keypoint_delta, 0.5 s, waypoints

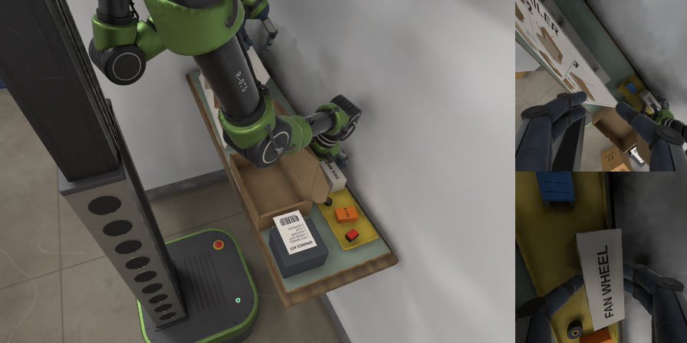R 244 827 691, 31 94 12, 88 -34 32, 44, tips 0 -31 145, 12 30 146, -12 31 146. L 11 530 905, 13 99 5, 91 -10 -41, 39, tips 0 28 145, 12 -28 146, -12 -28 146. Base. Camera 885, 2 77 63, 100 -2 0

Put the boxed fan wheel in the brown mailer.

R500455500513495505487505495t500515496i500488497m500487497 L500500500504499498495500502i500499500m500500500 B500500500
